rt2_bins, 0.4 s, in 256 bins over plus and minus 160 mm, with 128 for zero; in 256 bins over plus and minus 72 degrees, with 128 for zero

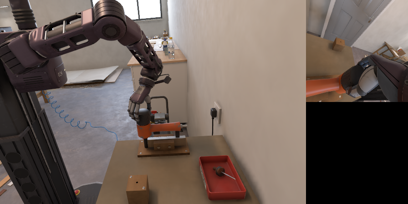R 430 -152 172, 0 0 -100, -76 -65 0, 55, tips 12 6 104, 17 74 105, 4 73 105, -11 72 102, -23 73 92. Base. Camera 398 -809 524, 11 90 -41, 98 -15 -9

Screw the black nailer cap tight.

0 128 128 128 128 128 128 145 130 151 124 128 114 126 128 120 127 128 123 128 128 123 128 128 128 128
